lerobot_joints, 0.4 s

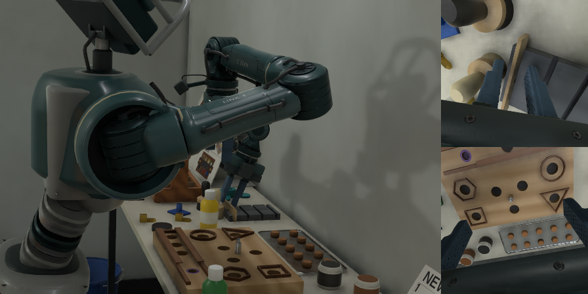R joints 108 6 -79 108 -69 96 -75, 284 50 258, 0 0 -100, 0 100 0, 110. L joints 67 59 -73 81 86 -104 -69, 430 399 42, -34 1 -94, 94 0 -34, 26. Torso joints 352. Base. Camera -148 -1344 574, 29 93 -21, 96 -29 5
{"right_j1.pos": 107.8, "right_j2.pos": 6.0, "right_j3.pos": -78.8, "right_j4.pos": 108.3, "right_j5.pos": -68.9, "right_j6.pos": 96.3, "right_j7.pos": -74.8, "right_grip.pos": 100, "left_j1.pos": 67.0, "left_j2.pos": 59.0, "left_j3.pos": -72.8, "left_j4.pos": 81.0, "left_j5.pos": 85.7, "left_j6.pos": -104.3, "left_j7.pos": -69.1, "left_grip.pos": 24, "t1.pos": 352.5, "forward.pos": 0.0, "left.pos": 0.0, "turn_left.pos": 0.0}

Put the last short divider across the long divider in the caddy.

{"right_j1.pos": 107.8, "right_j2.pos": 6.0, "right_j3.pos": -78.8, "right_j4.pos": 108.3, "right_j5.pos": -69.0, "right_j6.pos": 96.4, "right_j7.pos": -74.8, "right_grip.pos": 100, "left_j1.pos": 62.9, "left_j2.pos": 67.0, "left_j3.pos": -70.4, "left_j4.pos": 93.1, "left_j5.pos": 82.0, "left_j6.pos": -90.8, "left_j7.pos": -65.5, "left_grip.pos": 13, "t1.pos": 352.5, "forward.pos": 0.0, "left.pos": 0.0, "turn_left.pos": 0.0}
